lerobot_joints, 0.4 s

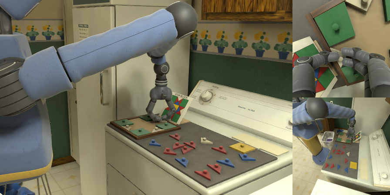R joints 112 3 -111 95 -68 19 16, 710 172 30, 1 0 -100, -97 23 0, 4, tips 0 -16 158, 15 9 159, -15 13 160. Torso joints 647. Base. Camera 153 -1168 523, 33 91 -25, 94 -33 1
{"j1.pos": 112.0, "j2.pos": 2.8, "j3.pos": -111.0, "j4.pos": 95.4, "j5.pos": -68.1, "j6.pos": 19.4, "j7.pos": 15.5, "grip.pos": 3, "thumb_x.pos": 0.0, "thumb_y.pos": -15.9, "thumb_z.pos": 158.3, "index_x.pos": 15.2, "index_y.pos": 8.8, "index_z.pos": 159.1, "middle_x.pos": -15.2, "middle_y.pos": 12.7, "middle_z.pos": 160.5, "t1.pos": 646.8, "forward.pos": 0.0, "left.pos": 0.0, "turn_left.pos": 0.0}

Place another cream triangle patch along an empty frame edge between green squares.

{"j1.pos": 111.7, "j2.pos": 2.7, "j3.pos": -111.2, "j4.pos": 95.0, "j5.pos": -68.0, "j6.pos": 19.3, "j7.pos": 15.2, "grip.pos": 0, "thumb_x.pos": 0.0, "thumb_y.pos": -13.9, "thumb_z.pos": 158.3, "index_x.pos": 15.2, "index_y.pos": 9.1, "index_z.pos": 158.5, "middle_x.pos": -15.2, "middle_y.pos": 7.7, "middle_z.pos": 158.5, "t1.pos": 646.7, "forward.pos": 0.0, "left.pos": -0.1, "turn_left.pos": 0.0}
